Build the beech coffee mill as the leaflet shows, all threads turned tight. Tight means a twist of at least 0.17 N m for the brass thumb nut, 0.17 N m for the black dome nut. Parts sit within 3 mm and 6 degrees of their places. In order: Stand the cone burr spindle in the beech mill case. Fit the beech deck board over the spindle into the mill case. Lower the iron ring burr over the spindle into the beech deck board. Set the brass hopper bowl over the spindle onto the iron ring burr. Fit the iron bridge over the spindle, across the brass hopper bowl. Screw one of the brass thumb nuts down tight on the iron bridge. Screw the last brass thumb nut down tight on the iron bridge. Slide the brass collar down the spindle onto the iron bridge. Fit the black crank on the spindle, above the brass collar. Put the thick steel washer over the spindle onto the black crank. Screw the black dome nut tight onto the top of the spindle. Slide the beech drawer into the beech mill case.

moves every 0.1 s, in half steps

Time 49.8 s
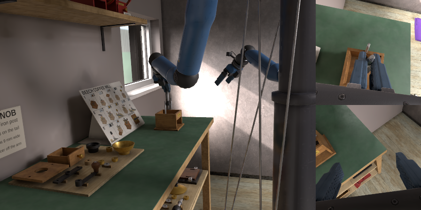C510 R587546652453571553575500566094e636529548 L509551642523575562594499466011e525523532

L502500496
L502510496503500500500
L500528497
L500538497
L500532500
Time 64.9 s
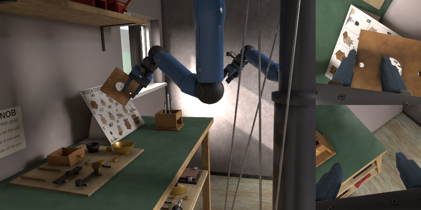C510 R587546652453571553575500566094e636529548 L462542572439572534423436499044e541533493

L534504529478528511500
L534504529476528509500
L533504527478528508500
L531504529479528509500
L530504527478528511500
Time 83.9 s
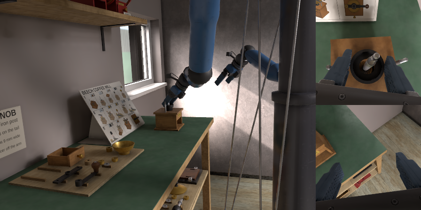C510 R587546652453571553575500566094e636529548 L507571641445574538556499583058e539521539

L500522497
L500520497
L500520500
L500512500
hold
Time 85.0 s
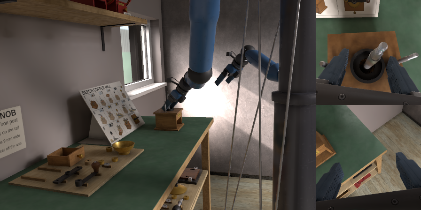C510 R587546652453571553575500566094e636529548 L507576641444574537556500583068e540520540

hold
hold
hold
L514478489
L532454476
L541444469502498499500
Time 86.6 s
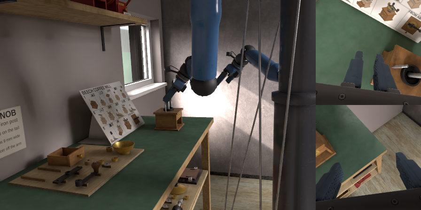C510 R587546652453571553575500566094e636529548 L503559602439578512503487599022e539530516

L462512425507462496500
L463514424509462498500
L463516424509464498500
L463520427509464498500
L464524428509464498500
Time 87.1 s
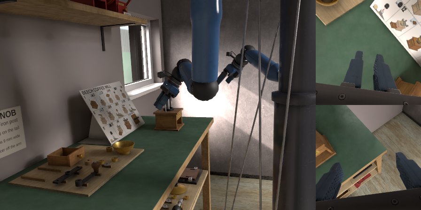C510 R587546652453571553575500566094e636529548 L492563581440580497468480593022e538532505

L464526428508464501500
L466528430508464501500
L467530431508464501500
L467532431508464501500
L467536431508464504500
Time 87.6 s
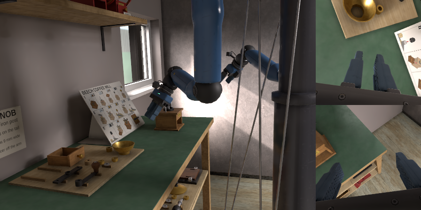C510 R587546652453571553575500566094e636529548 L483572561444581484439472574022e539533495

L467536431508464504500
L467536431508464504500
L468534433507464505500
L468532433507464505500
L468530433507466505500
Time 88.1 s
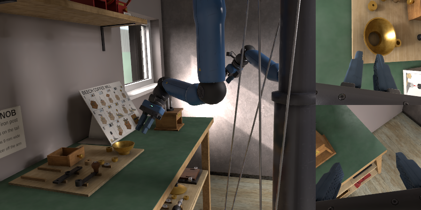C510 R587546652453571553575500566094e636529548 L473582543449581471419465546022e542532490

L476522445505472506500
L481512461504480505500
L491504479501490502500
hold
hold
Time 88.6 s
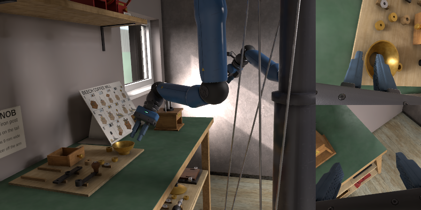C510 R587546652453571553575500566094e636529548 L469585533452580465413462532022e543532489

hold
L492514494
L484530487498502501500
L481536492
L483536501
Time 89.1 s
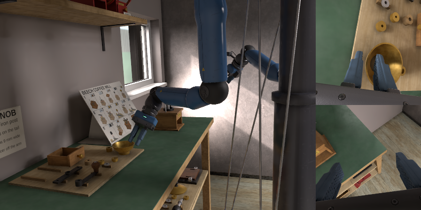C510 R587546652453571553575500566094e636529548 L466591532451580465414461533022e543532489

L488532505
L493522504
L497510503
L498502501
L500500500
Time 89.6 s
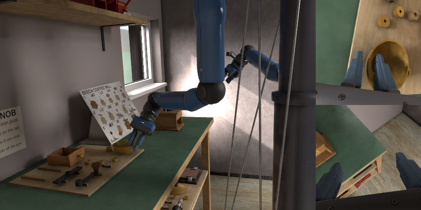C510 R587546652453571553575500566094e636529548 L464596533451580465414461533022e542532492

L500500500503500500478
hold
L500498500500500500500
hold
hold
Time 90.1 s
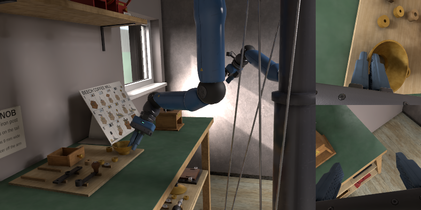C510 R587546652453571553575500566094e636529548 L464596533451580466414461533006e542532491

hold
hold
hold
L503474503500502500500
L506446511500508500500
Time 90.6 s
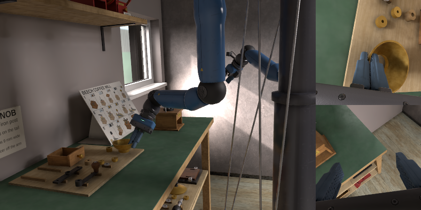C510 R587546652453571553575500566094e636529548 L465592533450580467414461534006e542532491

L513430531500514500500
L522424552498520501500
L529426567498524501500
L531432573500524500500
L534436576500524500500
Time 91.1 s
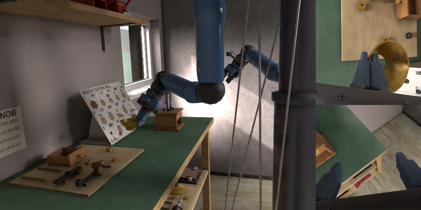C510 R587546652453571553575500566094e636529548 L472572549444580477423461551006e541533491

L534438579500524500500
L535440580500524500500
L536440582500524500500
L539444582500524500500
L537448583502524499500
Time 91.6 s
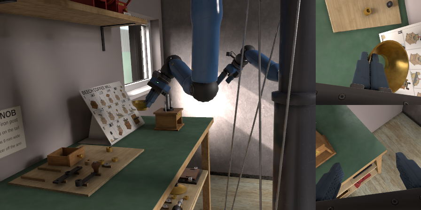C510 R587546652453571553575500566094e636529548 L482556572441580490437462568006e537532502

L539452585502524499500
L540454586501524502500
L541456588501524502500
L541458588500524500500
L542464589500526500500
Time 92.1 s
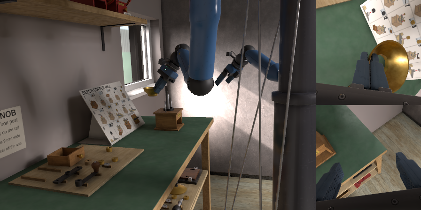C510 R587546652453571553575500566094e636529548 L493544596440580504454462580006e537529519

L544468591502526499500
L545472593502524499500
L543476594500524500500
L545486595501524502500
L545496590503524500500
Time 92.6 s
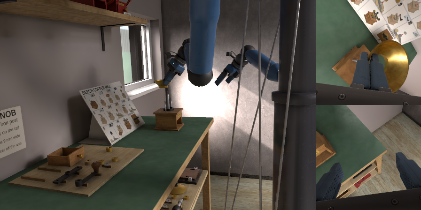C510 R587546652453571553575500566094e636529548 L506539622442580518474462589006e539522536

L533514566502520499500
L519528539502514499500
L508524516502508499500
L503508503
hold
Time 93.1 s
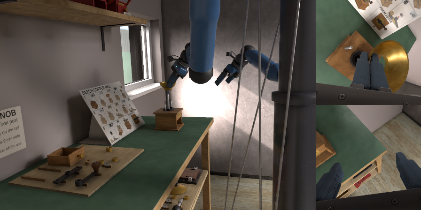C510 R587546652453571553575500566094e636529548 L510543630445580523482462591006e541520540

hold
L499498498502500499500
L496504498503502497500
L496526498
L499548498
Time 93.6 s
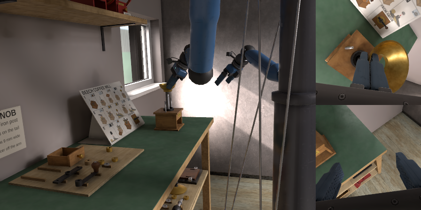C510 R587546652453571553575500566094e636529548 L509547630446581525482461590006e540521539

L500566500
L500576500
L500576500
L500566500
L502548499
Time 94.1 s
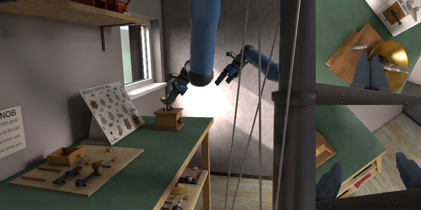C510 R587546652453571553575500566094e636529548 L509567630446581524482461590006e540522536

L502530499
L502520499
L500516500
L500510500
hold
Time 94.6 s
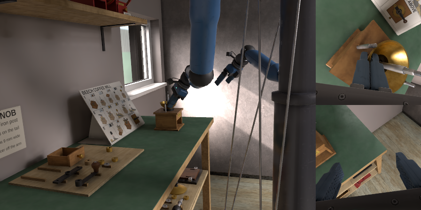C510 R587546652453571553575500566094e636529548 L509572630446580525482460590006e540523536

hold
L499500498499500498510
hold
L500500500500500500500
hold
hold
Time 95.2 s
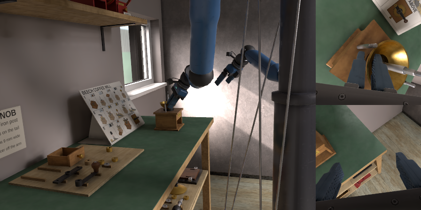C510 R587546652453571553575500566094e636529548 L509572630446581525482461590016e540523536

hold
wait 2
L515476493
L529454482
L522448461497494500500
L505454439496490501522
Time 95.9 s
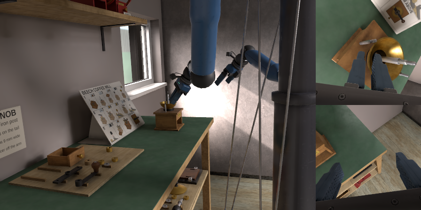C510 R587546652453571553575500566094e636529548 L513564626446581523481461590016e541524532

L475472422494486499500
L450494411492482499500
L437506407492482499500
L435510408493482501500
L435512411493482501500
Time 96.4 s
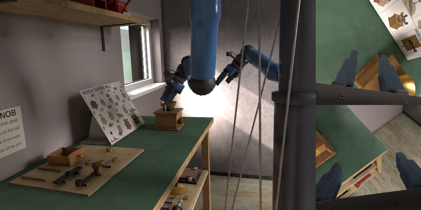C510 R587546652453571553575500566094e636529548 L501561602444582510467467588038e538529518

L436512413492482499500
L438512411492482499500
L438510411493482498500
L435510411493482498500
L435512411492482499500
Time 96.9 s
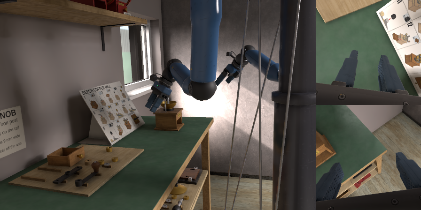C510 R587546652453571553575500566094e636529548 L483565578445584495452473584038e536532505

L436512413492482499500
L436510413494482499500
L438510411494482499500
L439510413492482499500
L437510414492482496500
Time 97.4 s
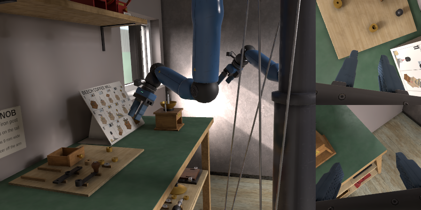C510 R587546652453571553575500566094e636529548 L465568553449584481438480576038e537532498

L436512413493482498500
L436512413493482498500
L439510413493482498500
L437510414493482498500
L437510414492484496500
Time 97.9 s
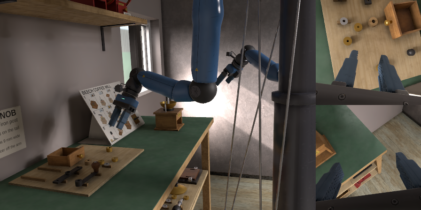C510 R587546652453571553575500566094e636529548 L448571529456584468425486565038e535532498

L436510413492484496500
L437510414495482497500
L437510414495482497500
L437510414495482497500
L437512414495482497500
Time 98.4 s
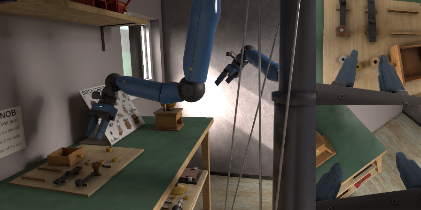C510 R587546652453571553575500566094e636529548 L431574505466584456415493552038e524531500

L437516414493484495500
L437522417493484495500
L442528423495484497500
L457534442495486497500
L474536465496490498500
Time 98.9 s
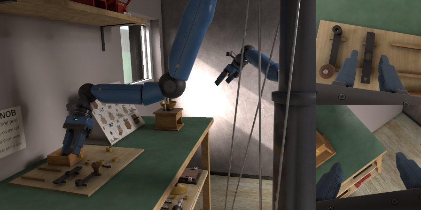C510 R587546652453571553575500566094e636529548 L416582484478582448408499538038e507526500

L486524486497494500500
L495506497
hold
hold
L497522497
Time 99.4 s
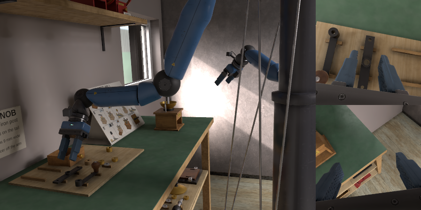C510 R587546652453571553575500566094e636529548 L414585482479582446407500536038e504525500

L495544494
L495550494
L497548497503502500500
L500538500
L503524500500500500500
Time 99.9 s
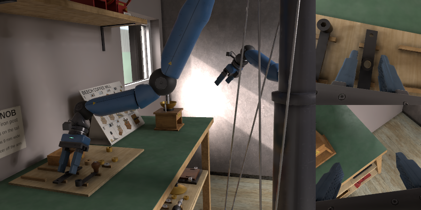C510 R587546652453571553575500566094e636529548 L413597481479582447407500536038e501524500

L501512502
L500504500
hold
L500498500500500500462
hold
hold
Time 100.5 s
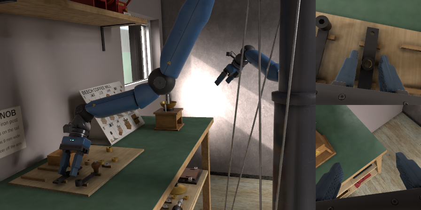C510 R587546652453571553575500566094e636529548 L413598481479582447407500536038e500523500

hold
hold
hold
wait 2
L497482500504496505500
L493462501506492511500
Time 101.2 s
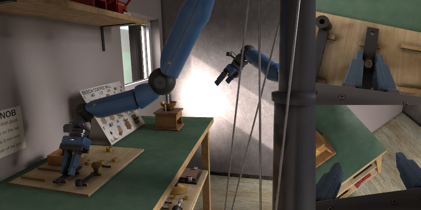C510 R587546652453571553575500566094e636529548 L413597481479582447406498535021e501524500

L487458503508486516500
L482462507511480522500
L482462512514478527500
L484464521516478526500
L486468527517478524500
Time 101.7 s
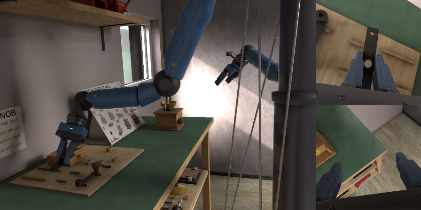C510 R587546652453571553575500566094e636529548 L409587484470583453404475517021e504525500

L488470533520478525500
L493472539520478525500
L497476544521478522500
L501480548522478521500
L502482550525478518500
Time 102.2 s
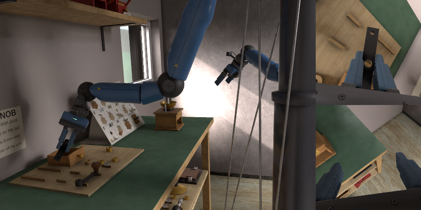C510 R587546652453571553575500566094e636529548 L407580495461584462412454489021e508527501

L506486555526480515500
L509490558526478515500
L513492559527478514500
L514492561529478513500
L515492563527478511500
